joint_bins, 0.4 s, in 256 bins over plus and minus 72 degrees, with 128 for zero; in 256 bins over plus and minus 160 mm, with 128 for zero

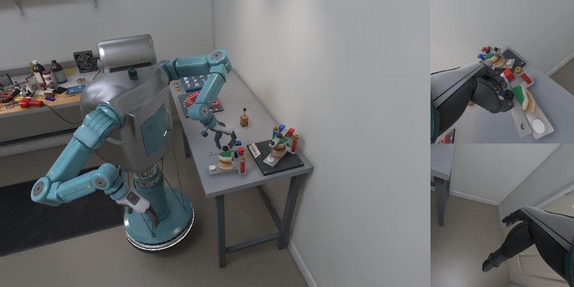R joints -26 47 44 144 58 -86 19, 318 -395 111, -9 0 -100, 100 0 -9, 96, tips 15 -12 123, 21 106 124, 4 106 125. L joints 116 8 -110 107 75 -95 137, 472 48 152, 0 0 -100, -78 -63 0, 34, tips 16 -22 125, 24 -71 125, 7 -71 125. Torso joints 268. Base. Camera 828 -822 963, -32 69 -65, 92 39 -4

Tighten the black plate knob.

128 128 129 128 129 128 128 255 128 128 128 128 128 128 128 128 128 127 123 126 120 136 124 140 90 128 128 128 128 128 128 128 128 128 127 128 128 128
